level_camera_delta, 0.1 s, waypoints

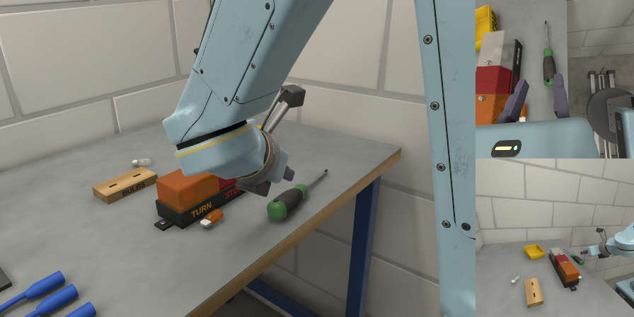R 54 255 494, 46 60 66, 82 0 -57, 44. Camera 352, -2 42 91, 100 5 0

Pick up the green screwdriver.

R512520516506502497500
